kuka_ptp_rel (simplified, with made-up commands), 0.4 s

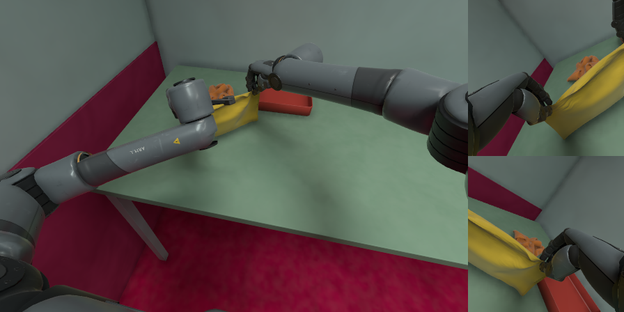R joints 93 26 -95 61 96 -19 12, 764 93 138, 22 22 -95, 67 68 31, 0, tips 18 41 122, 24 57 124, 6 57 124, -13 52 121. L joints 34 54 -41 120 9 -101 86, 594 261 139, 25 18 -95, -75 -59 -31, 0, tips 17 -41 122, 24 -57 124, 6 -56 124, -13 -52 121. Torso joints 582. Base. Head 13 49. Camera 127 18 534, 64 14 -75, 22 -98 0

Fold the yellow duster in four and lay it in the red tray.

R: PTP_REL {A1 1.32, A2 4.78, A3 -6.66, A4 8.51, A5 -9.99, A6 6.24, A7 13.50}
L: PTP_REL {A1 -1.25, A2 -1.12, A3 -2.54, A4 1.98, A5 -3.52, A6 -1.69, A7 2.12}
L: GRIP(0.5)
